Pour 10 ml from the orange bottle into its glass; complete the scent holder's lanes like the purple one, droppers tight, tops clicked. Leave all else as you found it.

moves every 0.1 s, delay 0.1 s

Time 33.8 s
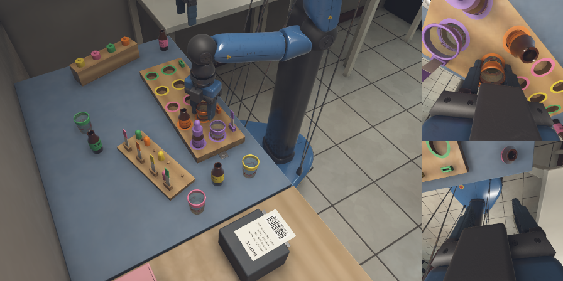C550 R477666526500600500450500587075e543628566 L494690432500600500414500551044e571632453

hold
hold
hold
hold
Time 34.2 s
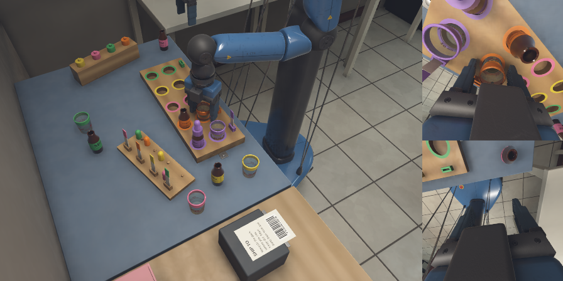C550 R477666526500600500450500587075e543628566 L494690432500600500414500551062e571632453

hold
L500492500
L500483499
L500471497
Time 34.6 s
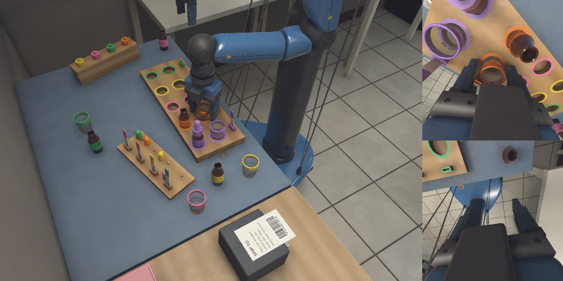C550 R477666526500600500450500587075e543628566 L494688432500600500414500551062e571632453

L500462493500500500506
L499464482
L498470469498500502500
L497476458496500504500
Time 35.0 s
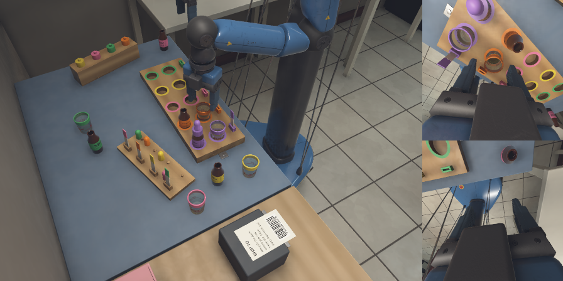C550 R477666526500600500450500587075e543628566 L494674428499600500414499551065e568633453

L497481452494500506500
L496486449494500507500
L497490449494500506500
L497498448495500504500
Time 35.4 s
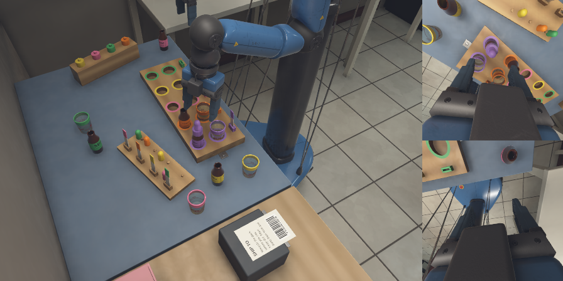C550 R477666526500600500450500587075e543628566 L492665408491599493414495551068e561633453

L497507449498500501500
L498515451501500498500
L499520453503500495500
L499522454505500493500
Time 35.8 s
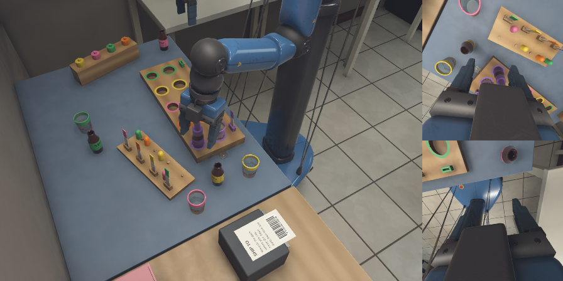C550 R477666526500600500451500587075e543628566 L492667386488599491414495551068e552634446

L500522455505500493500
L500521457504500494500
L500518462503500496500
L499513472502500498500
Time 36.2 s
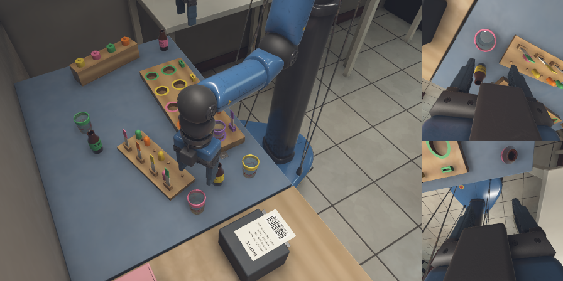C550 R477666526500600500450500587075e543628566 L492677366498600499414499551068e540631430

L499508482
L500504492
L500501498
hold
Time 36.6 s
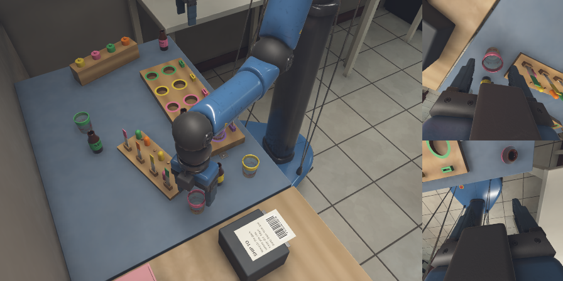C550 R477666526500600500450500587075e543628566 L491681357500600501414499551068e537628423

hold
L500507500
L500515500
L500519501
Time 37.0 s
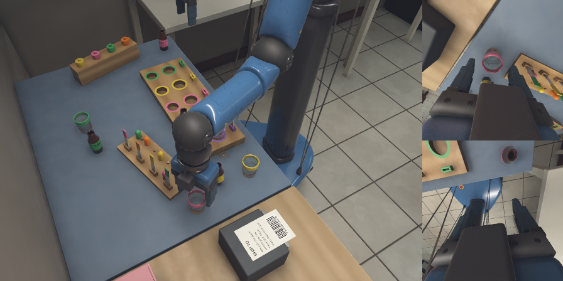C550 R477666526500600500450500587075e543628566 L491682357500600500414500551068e537628423

L500520500
L500517500
L500512500
L500506500
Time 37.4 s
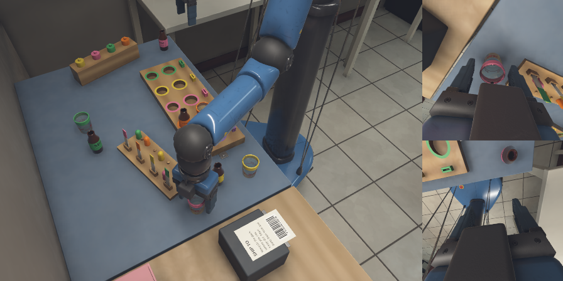C550 R477666526500600500450500587075e543628566 L491691357500600500414500551068e537628423

hold
hold
L500500501500500499470
L500500501
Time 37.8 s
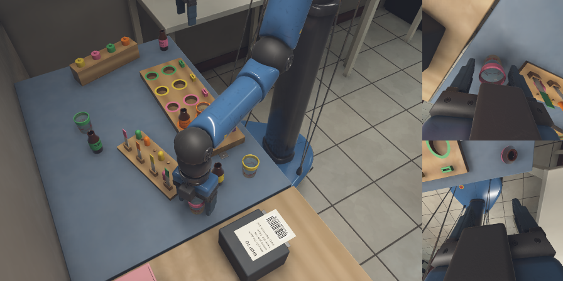C550 R477666526500600500450500587075e543628566 L491692357500600500414500551068e537628423

hold
hold
hold
hold
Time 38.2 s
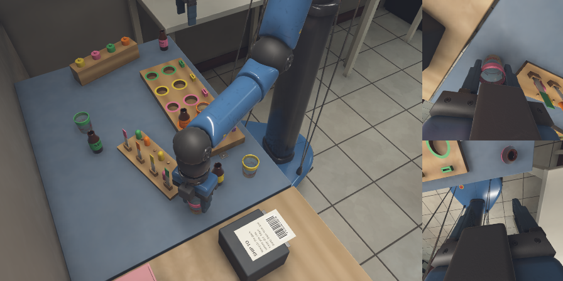C550 R477666526500600500450500587075e543628566 L491692357501600500414500551043e536628423

hold
L500499500500500500494
hold
hold
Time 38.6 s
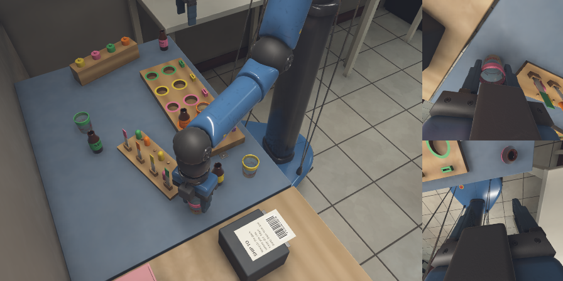C550 R477666526500600500450500587075e543628566 L491692357501600500414500551043e536628423

hold
hold
L500500500
hold
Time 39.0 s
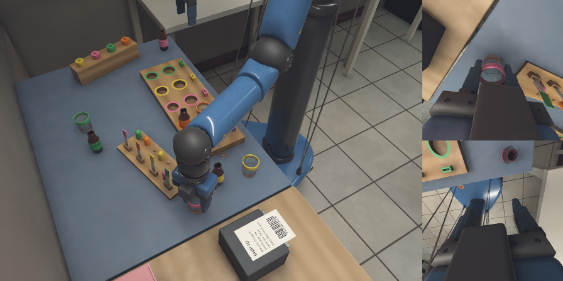C550 R477666526500600500450500587075e543628566 L491692357501600500414500551043e536628423

hold
L500491501
L498481502
L494471507
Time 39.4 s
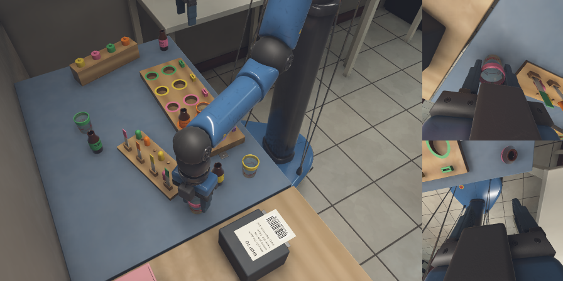C550 R477666526500600500450500587075e543628566 L491691357501600500414500551043e536628423

L490462514
L486459521
L482461527500500500500
L479468534
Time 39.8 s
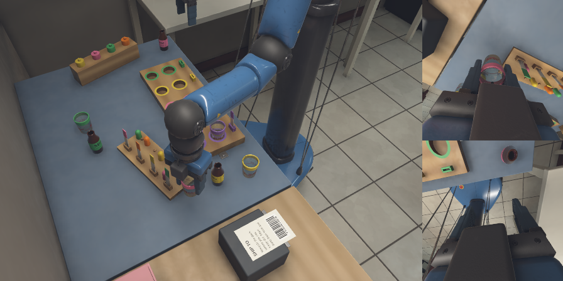C550 R477666526500600500451500587075e543628566 L487676363500600500414500551043e536629425

L478477540
L478487545
L480495548
L484501550
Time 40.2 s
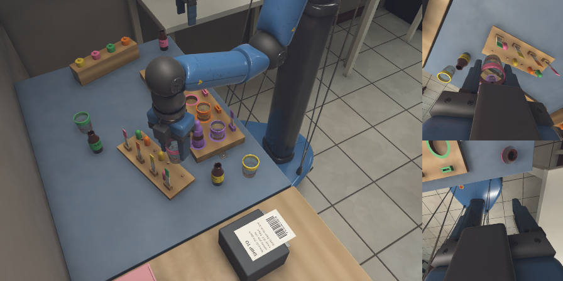C550 R477666526500600500451500587075e543628566 L477665380501600500414501551043e534630431

L488503551
L492504552
L496504552
L501504552
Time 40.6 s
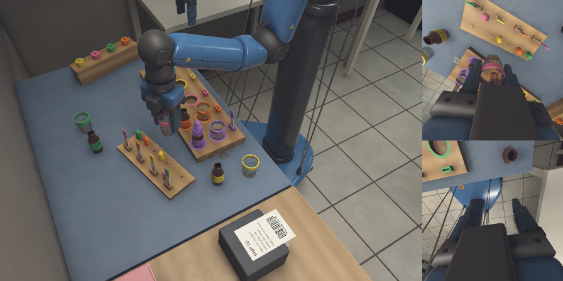C550 R477666526500600500450500587075e543628566 L472666402501600499414501551043e538632440

L505504552
L509505551
L513507550
L515514548
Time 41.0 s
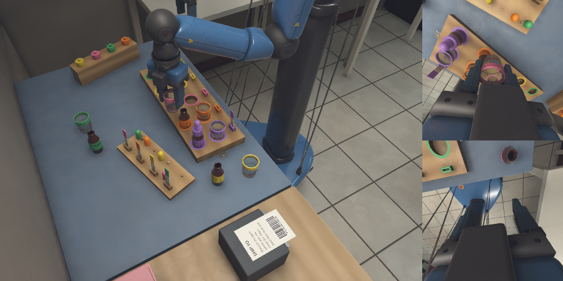C550 R477666526500600500450500587075e543628566 L473668425500600499414501551043e546633446

L516521544
L516527537
L515529530
L512524521
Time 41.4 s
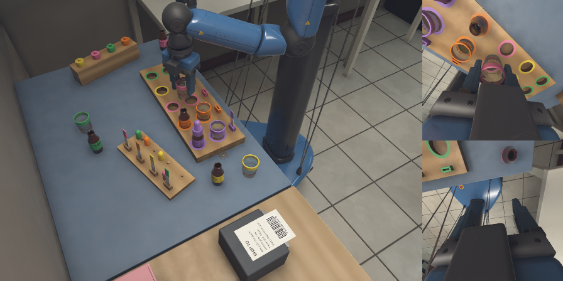C550 R477666526500600500450500587075e543628566 L480676444500600499414501551043e558634449

L507516513
L503507507
hold
L500500500
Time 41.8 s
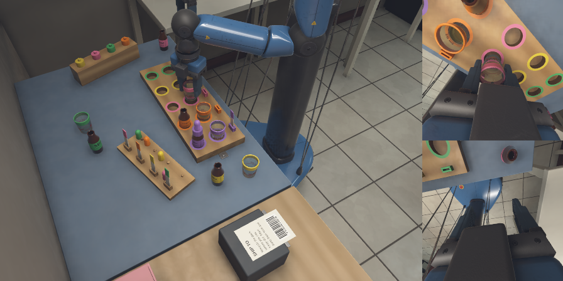C550 R477666526500600500450500587075e543628566 L483684451500600500414500551043e563633449

hold
hold
L500501500
L500504499
L500505499
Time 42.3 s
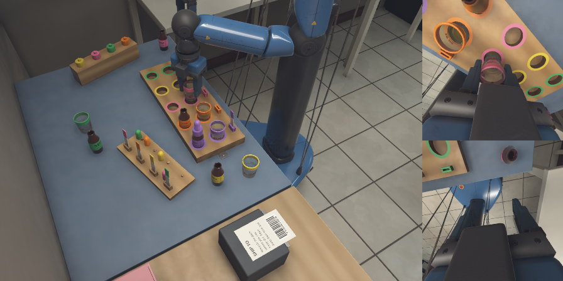C550 R477666526500600500450500587075e543628566 L483684451500600500414500551043e563633449

L500505500
L500504500
L500504500
L500505500
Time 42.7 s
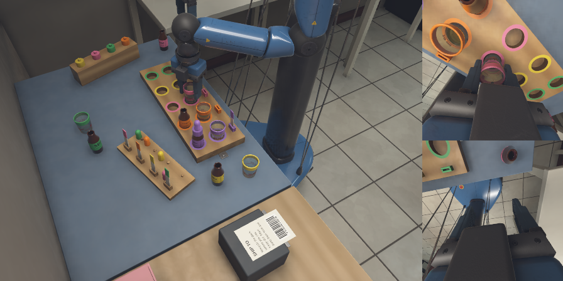C550 R477666526500600500450500587075e543628566 L483686451501600500414500551043e563633449

L501505500
L501504500
L500504500
L500504500
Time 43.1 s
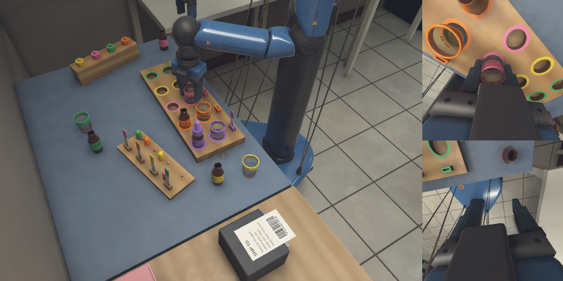C550 R477666526500600500450500587075e543628566 L484688451501600500414500551043e563633449

L499503500500500501500
L500502500
hold
hold
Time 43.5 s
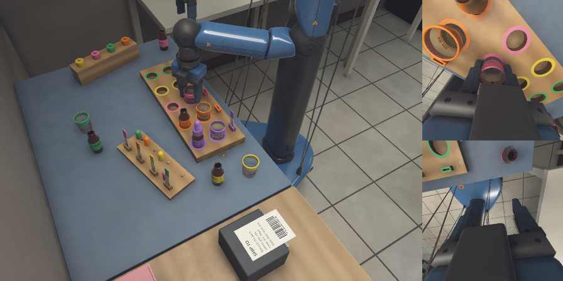C550 R477666526500600500450500587075e543628566 L483690451500600500414500551043e563633449

L500500500
hold
hold
hold
L500500500500500500519
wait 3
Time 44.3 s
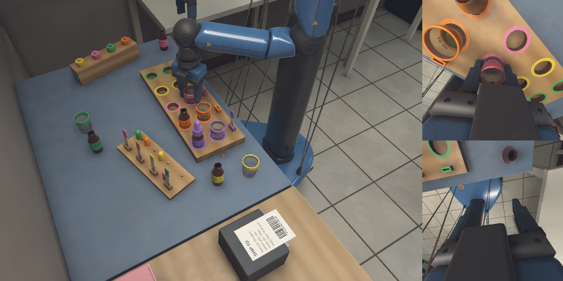C550 R477666526500600500450500587075e543628566 L483690451500600500414500551050e563633449

hold
hold
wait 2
L500492500
L500482500
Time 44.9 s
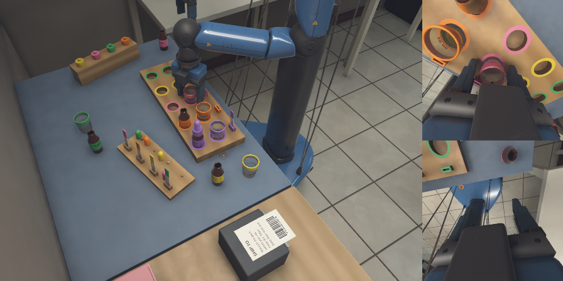C550 R477666526500600500450500587075e543628566 L483690451500600500414500551062e563633449

L501470498
L503462493500500500506
L507466481
L512475468
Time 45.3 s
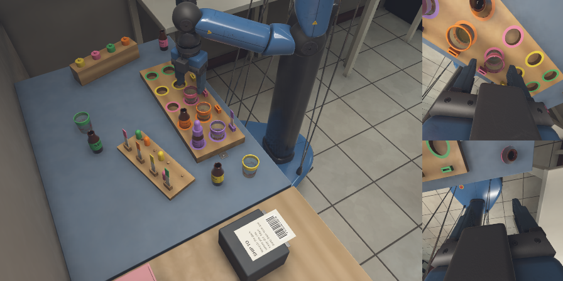C550 R477666526500600500450500587075e543628566 L484676448499600500414499551062e563633449

L517483459
L521488454
L524492452
L525494453
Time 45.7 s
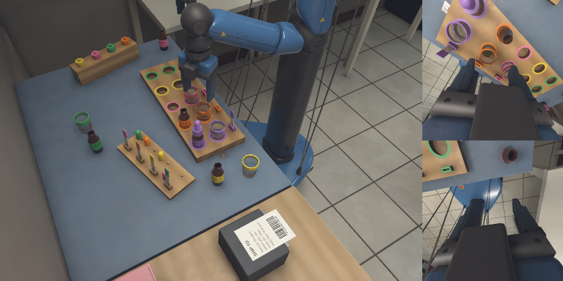C550 R477666526500600500450500587075e543628566 L492669430499600501414499551068e565633452

L526497454
L529500454
L531502456
L532505457
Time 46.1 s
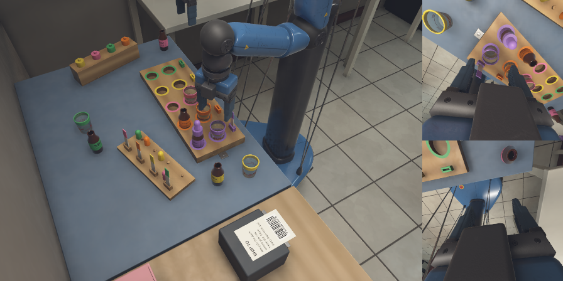C550 R477666526500600500451500587075e543628566 L504667410499600501414499551068e565633456

L532512459
L532520462
L530524466
L527524471
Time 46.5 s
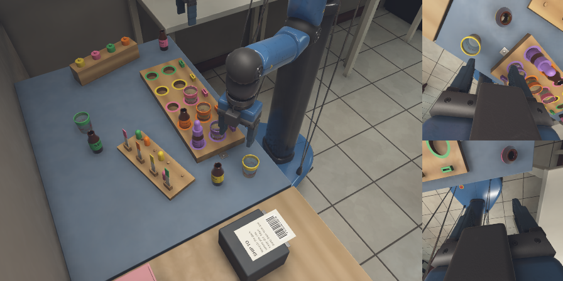C550 R477666526500600500450500587075e543628566 L518674393499600501414499551068e561633458

L521519479
L514513487
L507507494
L502502498
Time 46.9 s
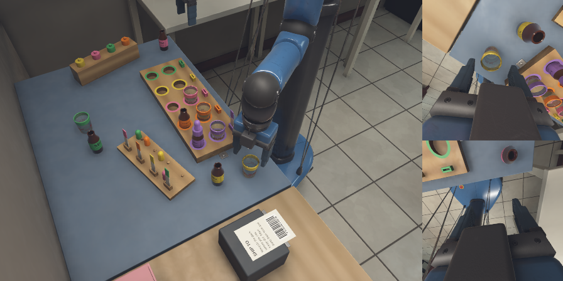C550 R477666526500600500450500587075e543628566 L526681385500600500414499551068e558633458

hold
hold
L500507500
L500515499
L500520499
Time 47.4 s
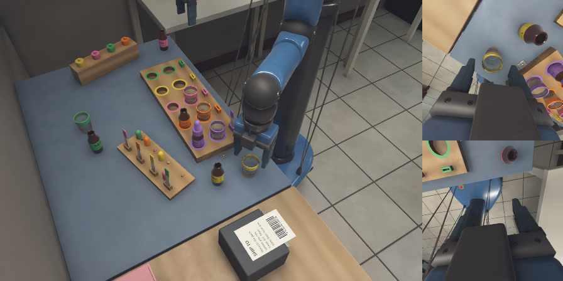C550 R477666526500600500450500587075e543628566 L526682385500600500414500551068e558633458

L499520500
L500517500
L500512500
L500506500
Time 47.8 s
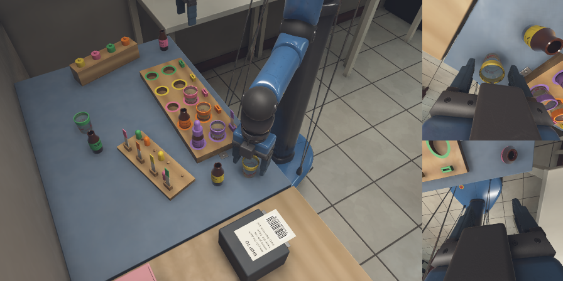C550 R477666526500600500450500587075e543628566 L526691385500600500414500551068e558633458

hold
hold
L500500500500499500470
hold
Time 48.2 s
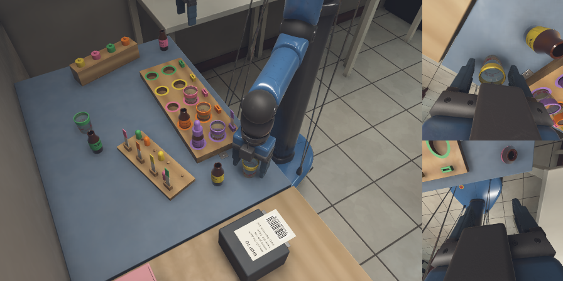C550 R477666526500600500450500587075e543628566 L526692385500600500414500551068e558633458

hold
hold
hold
hold
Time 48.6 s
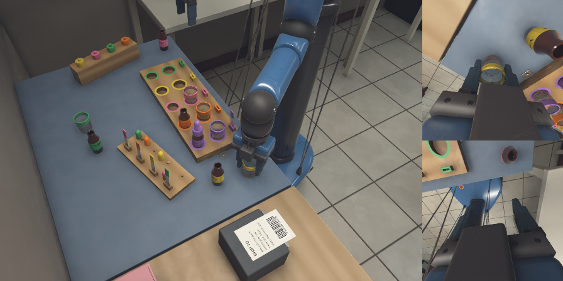C550 R477666526500600500450500587075e543628566 L526692385500600500413500550043e558633458

hold
L500499500500500500494
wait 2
L499492501
L498483503500501500500
L493475509
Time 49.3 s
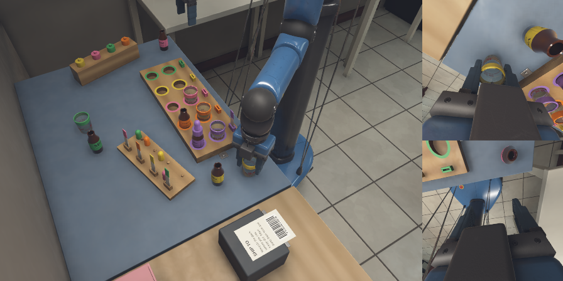C550 R477666526500600500450500587075e543628566 L526690385500600500414500550043e558633458

L486469516500502500500
L479469524500503500500
L474473530500503500500
L471478534500503500500
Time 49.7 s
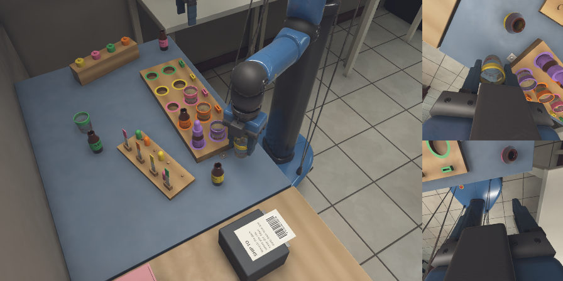C550 R477666526500600500451500587075e543628566 L519677393500600499415501553043e561633459

L471482537501503500500
L471489539501504500500
L470495540501504500500
L470499541501504501500
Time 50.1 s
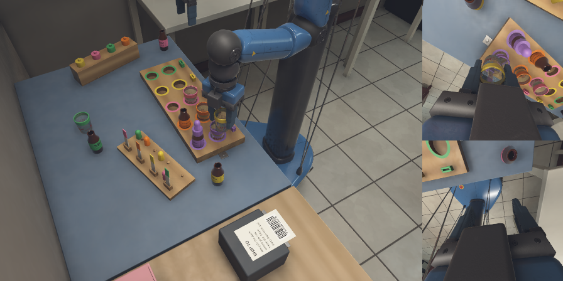C550 R477666526500600500450500587075e543628566 L506670410501600499418501558043e565632458

L471500542501504501500
L472500543501503501500
L473500543501503500500
L474501544501504500500
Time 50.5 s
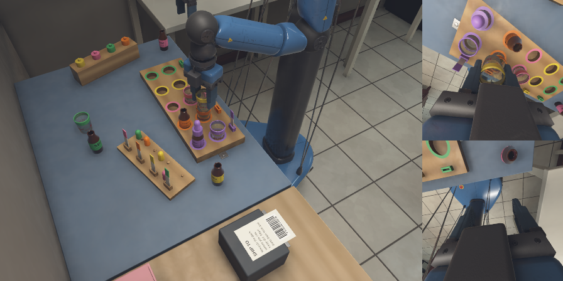C550 R477666526500600500450500587075e543628566 L493670428500600499422501562043e567633453

L475501544500504501500
L476501545500504501500
L477503545501504500500
L478507545501504500500
